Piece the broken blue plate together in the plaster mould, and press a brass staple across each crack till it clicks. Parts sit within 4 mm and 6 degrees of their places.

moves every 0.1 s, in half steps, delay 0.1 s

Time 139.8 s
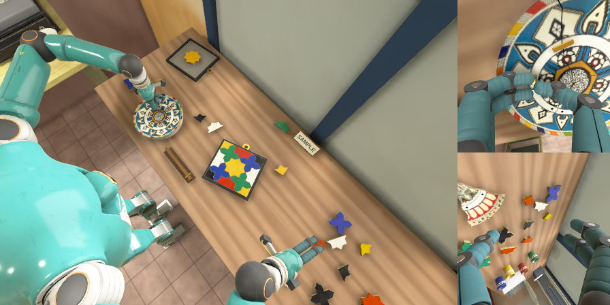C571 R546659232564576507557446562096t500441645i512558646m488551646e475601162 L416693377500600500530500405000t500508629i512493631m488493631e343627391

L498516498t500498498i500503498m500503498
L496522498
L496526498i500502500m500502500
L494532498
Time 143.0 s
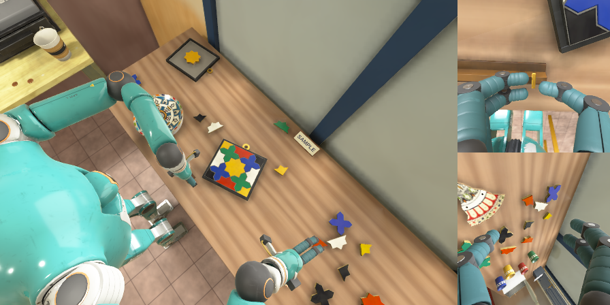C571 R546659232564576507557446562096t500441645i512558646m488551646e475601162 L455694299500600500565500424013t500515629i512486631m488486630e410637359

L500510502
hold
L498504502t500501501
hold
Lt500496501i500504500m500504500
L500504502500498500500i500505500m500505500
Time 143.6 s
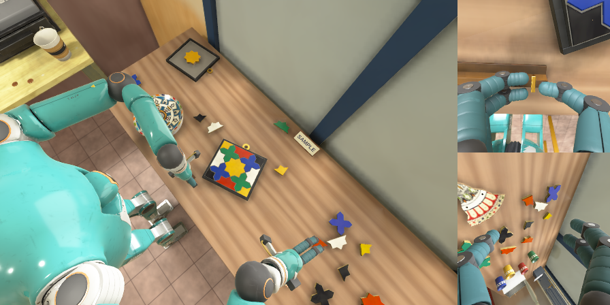C571 R546659232564576507557446562096t500441645i512558646m488551646e475601162 L455695299500600500564500424012t500515629i512486631m488486630e409639359

L500504502502496500500i500505500
Lt500497501i500505500m500505500
Li500505500m500505500
L498504502500500502500t500497501i500505500m500505500
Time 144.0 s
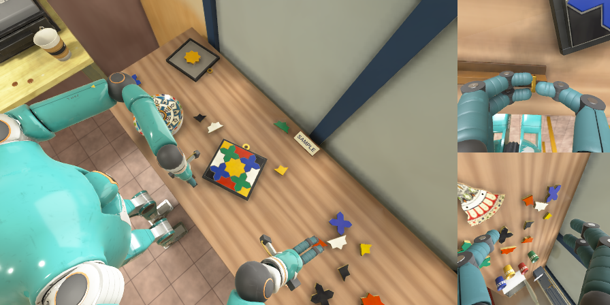C571 R546659232564576507557446562096t500441645i512558646m488551646e475601162 L455695299501600500566500425003t500511629i512491631m488491630e410639359

Lt500501500i500500499m500500499
L498504502t500499499i500501499m500501499
L498498502i500502498m500501498
L500490502t500497499m500502499
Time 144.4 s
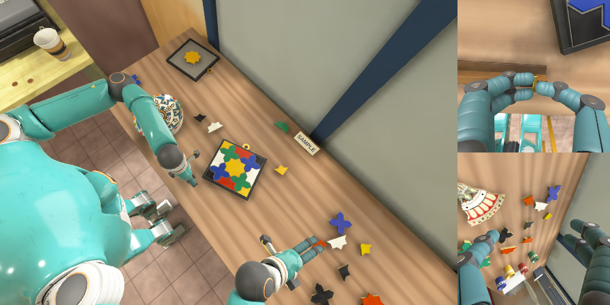C571 R546659232564576507557446562096t500441645i512558646m488551646e475601162 L455695299500600500566500425001t500511629i512492631m488492630e410639359

L500480502m500502499
L498472504500498500500
L489462514500494500500
L479456529500490500500
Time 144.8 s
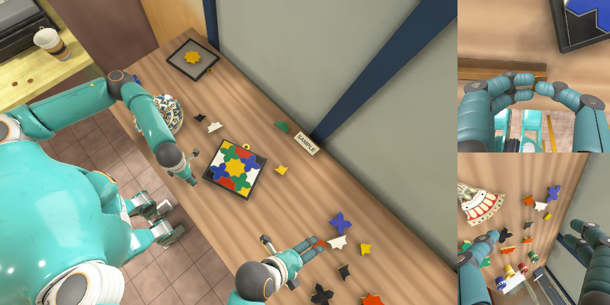C571 R546659232564576507557446562096t500441645i512558646m488551646e475601162 L454690300500600500567500426000t500510629i512493630m488493630e409635360

L460472552500480500500
L445492572500472500500
L439502579500470502500
L439502579500470502500
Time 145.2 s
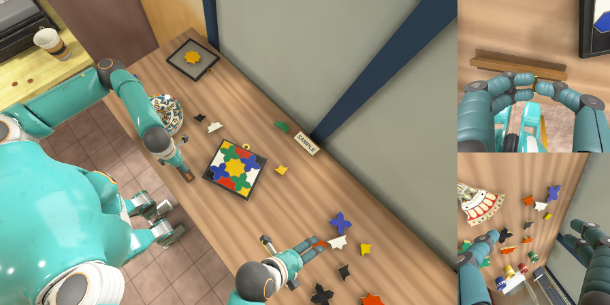C571 R546659232564576507557446562096t500441645i512558646m488551646e475601162 L446685310500600500576500435000t500510629i512493630m488493630e401634370

L439502579500470502500
L439502579500470502500
L439502579500468500500e404484548
L439502579500468500500
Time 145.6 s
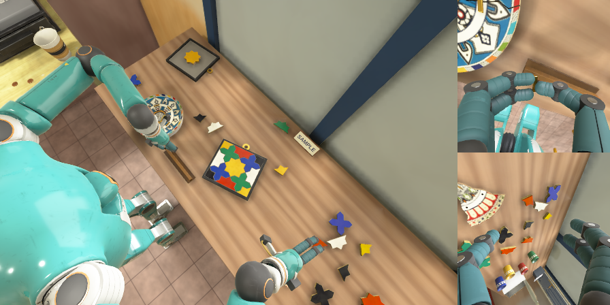C571 R546659232564576507557446562096t500441645i512558646m488551646e475601162 L432686328500600500589500455000t500510629i512493630m488493630e381634383

L439502579500470502500
L439500579502470502500
L441502580502470502500
L441504580500470500500
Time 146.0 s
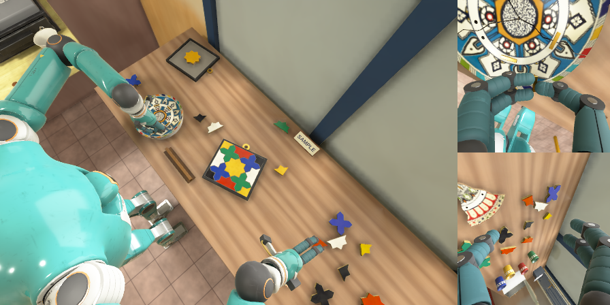C571 R546658232564576507557446562096t500441645i512558646m488551646e475601162 L419686346500600500597500478000t500510629i512493630m488493630e358629390

L445508572500474500500
L453514558502478502500
L472520535502488502500
L491524512500496500500
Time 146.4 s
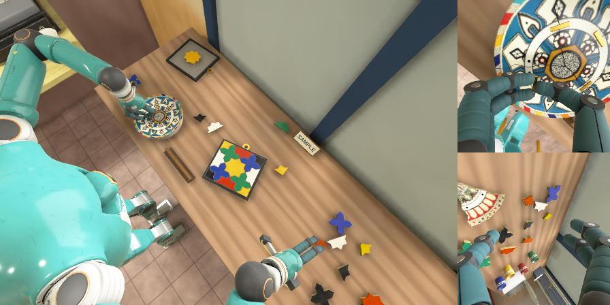C571 R546658232564576507557446562096t500441645i512558646m488551646e475601162 L406688362500600500600500499000t500510629i512493630m488493630e336625390

L500516502
hold
hold
L504506500500498500500
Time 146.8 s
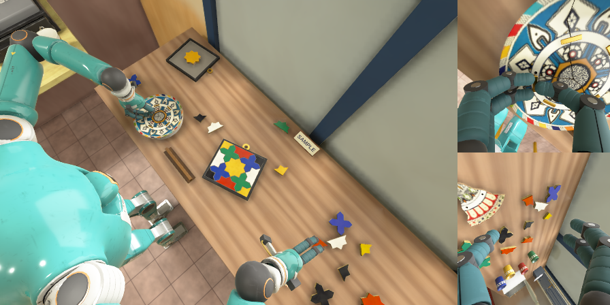C571 R546659232564576507557446562096t500441645i512558646m488551646e475601162 L405691363500600500600500500000t500510629i512493630m488493630e336626390

L506510502500496500500
L504510504i500501500
L500508502
L500506500
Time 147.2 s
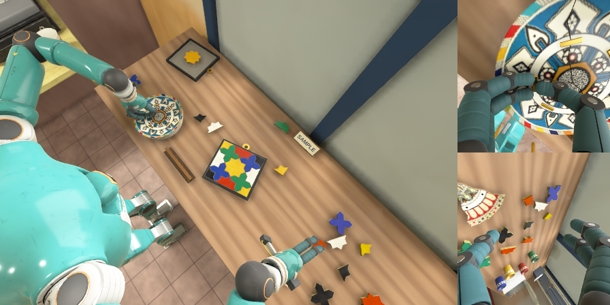C571 R546659232564576507557446562096t500441645i512558646m488551646e475601162 L406693363500600500600500502000t500510629i512493630m488493630e337627390

L500506500t500497498
hold
Li500503499
hold
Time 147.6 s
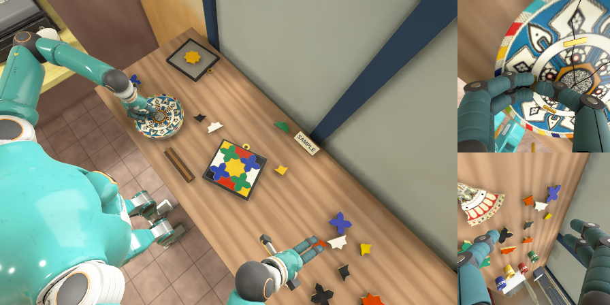C571 R546659232564576507557446562096t500441645i512558646m488551646e475601162 L406694363500600500600500502000t500510629i512493631m488493630e337627390

hold
Lt500498499i500501499m500501500
L500498500t500499500i500499500m500501500
L500492498t500502500i500498500m500498500
L500490498t500503500i500497500m500497500
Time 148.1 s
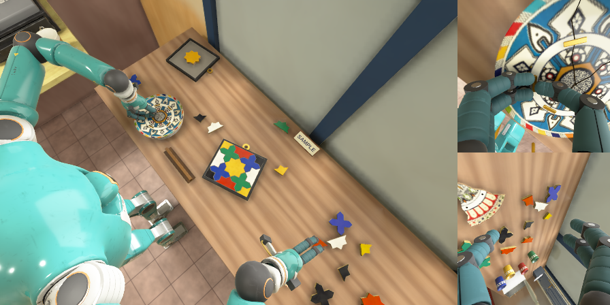C571 R546659232564576507557446562096t500441645i512558646m488551646e475601162 L406693363500600500600500502000t500510629i512492631m488493630e337627390

L500492498i500496500m500496500
hold
L500500500m500498500
hold
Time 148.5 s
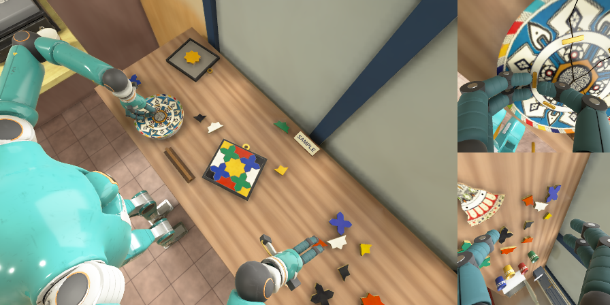C571 R546659232564576507557446562096t500441645i512558646m488551646e475601162 L406692363500600500600500501007t500513629i512488631m488489630e337627390

Lt500495500i500505500m500504500
L500502500
L500504500i500505500m500505501
Lt500496500i500505499m500505500
L500504500t500501500i500501500m500501500
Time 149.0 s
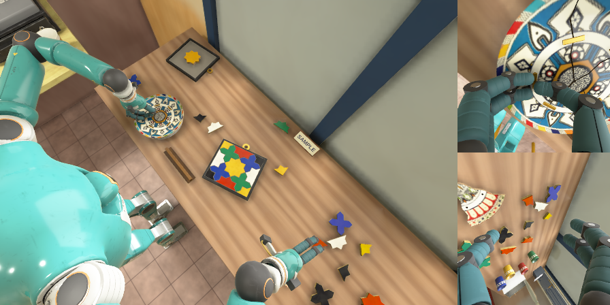C571 R546659232564576507557446562096t500441645i512558646m488551646e475601162 L406693363500600500600500501000t500508629i512493631m488493631e337627390

L500508500t500498499i500502499m500502499
L498514500t500498499i500503499m500502499e500498500
L498516500t500497499m500502499
L496520500
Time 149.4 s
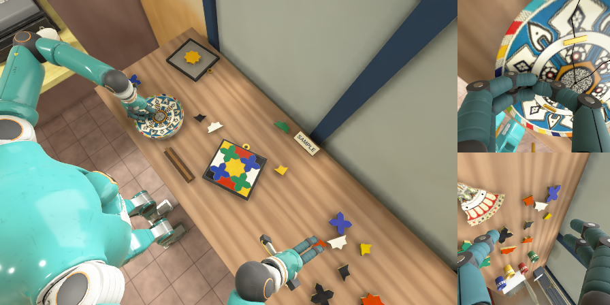C571 R546658232564576507557446562096t500441645i512558646m488551646e475601162 L406694363500600500600500501000t500507628i512496629m488495630e337627390

L496526500
L494530500
L494532500i500501501
L494534500
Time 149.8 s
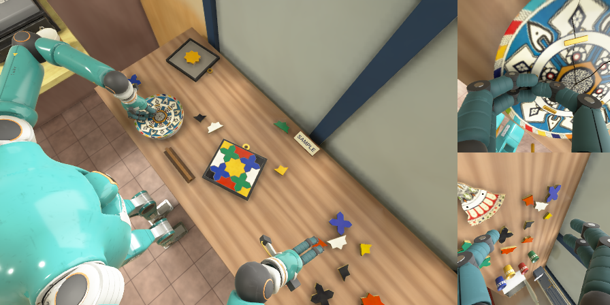C571 R546659232564576507557446562096t500441645i512558646m488551646e475601162 L406694363501600501600499501000t500506627i512497628m488497628e337627390

hold
hold
L496512500t500500502i500499503m500498503
L498492500t500504503i500495503m500494503
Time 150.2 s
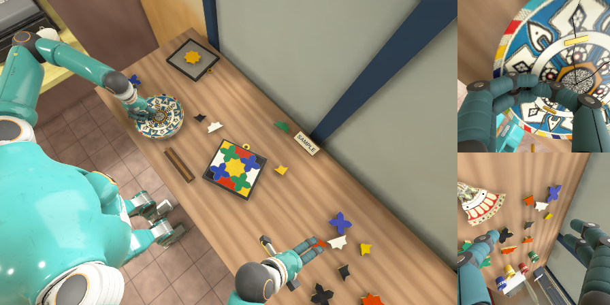C571 R546659232564576507557446562096t500441645i512558646m488551646e475601162 L406695363501600501600499502000t500506626i512497627m488497627e337627390

L500480502t500508503i500490503m500490503
L500474500t500509502i500490502m500490502
L500474498
L500476500
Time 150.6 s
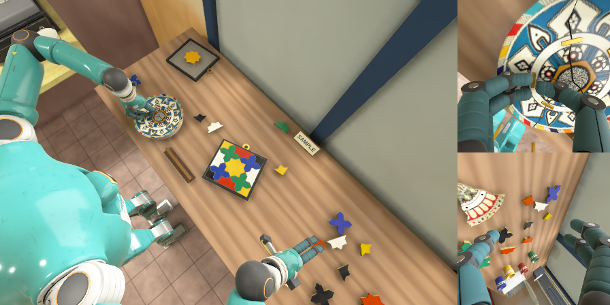C571 R546658232564576507557446562096t500441645i512558646m488551646e475601162 L406690363500600500600500502009t500514629i512488630m488488630e337625390

L500486502
L500496500
hold
hold
L500490500t500508500i500492500m500492500
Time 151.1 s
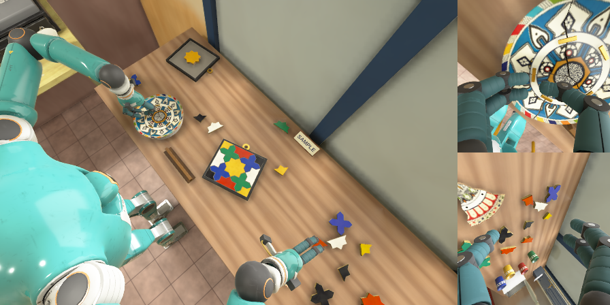C571 R546658232564576507557446562096t500441645i512558646m488551646e475601162 L406688363500600500600500502013t500516630i512486631m488486631e336624390

L500476500t500516500i500483500m500484500
L504454498504500494500t500519505i500476509m500477509
L508434498509500488500t500520513i500475516m500475516
L512418497513500485500t500526514i500475513m500474513
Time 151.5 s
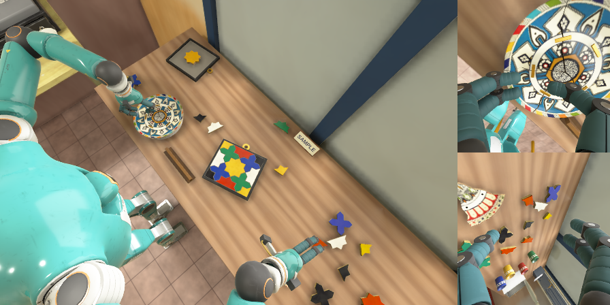C571 R546658232564576507557446562096t500441645i512558646m488551646e475601162 L407680363503600502600497501047t500532633i512467636m488468636e335619390

L516410495515500481500t500527510i500473507m500473507
L516414495515498479500t500530504i500473502m500473502e490458494
L514428495513500483500t500521501i500484501m500484501
L510450496511500488500t500512500i500489499m500490500
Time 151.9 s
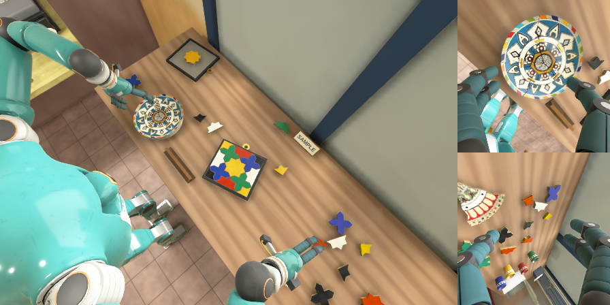C571 R546659232564576507557446562096t500441645i512558646m488551646e475601162 L410663362516598512599484501107t500562646i512437647m488437647e334613389

L506470498506500492500t500505499m500495499
L502486500502500496500t500502500
hold
Lm500499500
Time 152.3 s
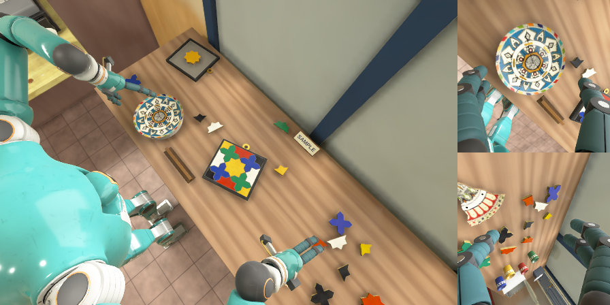C571 R546659232564576507557446562096t500441645i512558646m488551646e475601162 L411655362523596517597477500126t500575645i512427647m488427646e334610388

hold
hold
hold
hold
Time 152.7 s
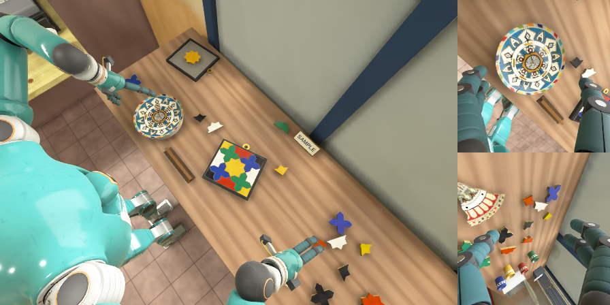C571 R546659232564576507557446562096t500441645i512558646m488551646e475601162 L411655362523596517597477500126t500575646i512427647m488426646e334610388

hold
hold
hold
hold
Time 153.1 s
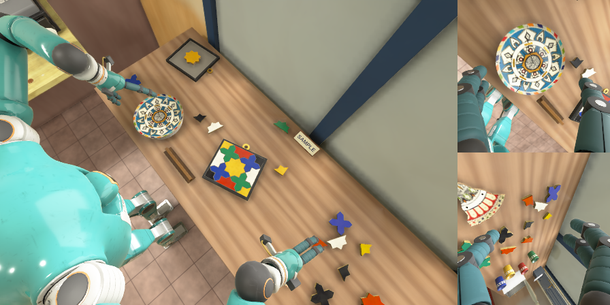C571 R546659232564576507557446562096t500441645i512558646m488551646e475601162 L411655362523596517597477500126t500575646i512427647m488426647e334610388

done
